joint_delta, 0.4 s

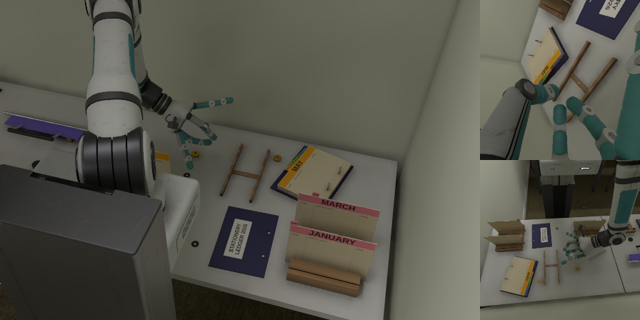R joints -23 62 93 -57 68 4, 560 4 162, 3 -83 -55, 47 50 -73, 16, tips 0 -16 146, 112 -36 130, 10 13 147, -10 13 147, -113 -36 130. Torso joints 836. Base. Camera -487 -351 1135, 70 18 -69, 27 -96 2

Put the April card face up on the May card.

R432434513637503604501t500499499i499500500m500500500r499501500l501500500
